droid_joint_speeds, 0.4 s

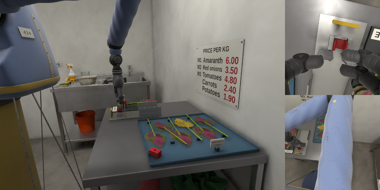R joints 98 0 -113 116 -65 -5 102, 504 171 103, 1 3 -100, -21 98 2, 28, tips 0 -27 159, 15 24 160, -15 24 160. Torso joints 794. Base. Camera 614 -782 368, 3 97 -23, 100 -4 -6

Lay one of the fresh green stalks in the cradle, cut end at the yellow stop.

[0.09, 0.22, -0.13, 0.05, 0.13, -0.01, -0.92, 0.85, 0.000, 0.006, -0.001, 0.000, -0.003, -0.001, 0.000, -0.003, -0.001, 0.000, 0.000, 0.000, 0.000]
